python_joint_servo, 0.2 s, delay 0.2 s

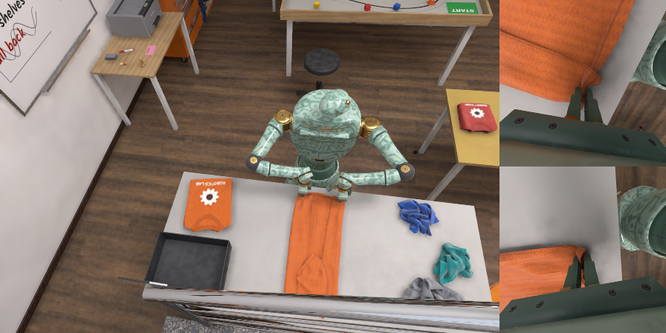R joints 95 29 -99 122 103 -99 35, 410 -82 15, 9 1 -100, -100 0 -9, 8. L joints 103 38 -108 125 102 -90 26, 415 139 16, 8 1 -100, -100 -1 -8, 8. Torso joints 231. Base. Camera 1308 -83 1766, -51 -17 -85, -18 98 -9
right.servo_j([1.658, 0.514, -1.732, 2.123, 1.791, -1.730, 0.609])
right.gripper.move(0.008)
left.servo_j([1.799, 0.665, -1.887, 2.178, 1.779, -1.573, 0.462])
left.gripper.move(0.008)
torso.move(0.231)
base.move(0.000, 0.000, 0.000)

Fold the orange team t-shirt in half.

right.servo_j([1.650, 0.513, -1.732, 2.106, 1.788, -1.727, 0.593])
left.servo_j([1.798, 0.663, -1.886, 2.167, 1.782, -1.572, 0.458])
left.gripper.move(0.005)
